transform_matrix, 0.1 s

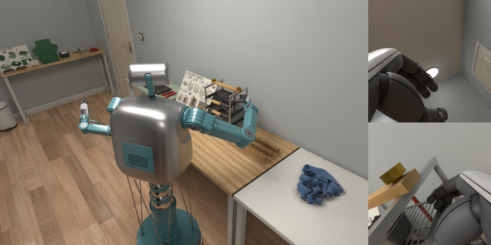R 659 -314 1039, 42 88 -21, 90 -43 1, 76, tips 15 1 125, 21 92 126, 4 92 125. L 298 724 1035, 81 56 -18, -11 -14 -98, 28, tips 15 -25 124, 21 -68 125, 4 -68 125. Base. Camera -957 -663 1871, 77 37 -52, 39 -92 -8
right matrix: 0.080 0.904 0.420 0.659 0.199 -0.427 0.882 -0.314 0.977 0.013 -0.214 1.039; gripper: 0.076; thumb: 0.015 0.001 0.125; index: 0.021 0.092 0.126; middle: 0.004 0.092 0.125
left matrix: 0.577 -0.115 0.809 0.298 -0.815 -0.142 0.561 0.724 0.050 -0.983 -0.175 1.035; gripper: 0.028; thumb: 0.015 -0.025 0.124; index: 0.021 -0.068 0.125; middle: 0.004 -0.068 0.125
base: 0.000 0.000 0.000

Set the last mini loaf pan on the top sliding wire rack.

right matrix: 0.088 0.904 0.418 0.636 0.201 -0.427 0.881 -0.349 0.976 0.007 -0.219 1.043; thumb: 0.015 0.001 0.124; index: 0.021 0.093 0.126
left matrix: 0.577 -0.115 0.808 0.298 -0.815 -0.142 0.562 0.724 0.050 -0.983 -0.176 1.035
